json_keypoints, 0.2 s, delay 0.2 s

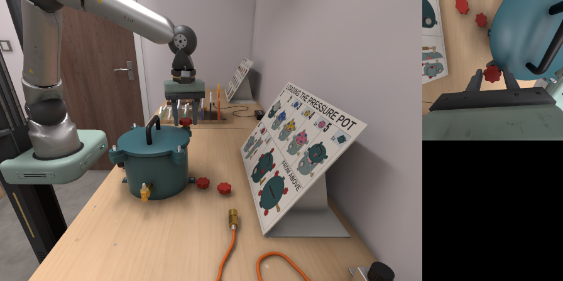R 537 -102 167, -1 0 -100, -96 -27 0, 47. Base. Camera 619 -741 396, 0 91 -42, 100 1 1
{"arm": {"points": [537.3, -101.9, 286.7, 568.8, -93.1, 166.5, 504.6, -110.8, 166.9]}, "base": [0.0, 0.0, 0.000]}

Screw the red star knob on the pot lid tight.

{"arm": {"points": [536.9, -102.1, 286.7, 557.9, -76.1, 166.7, 515.3, -127.4, 166.7]}}
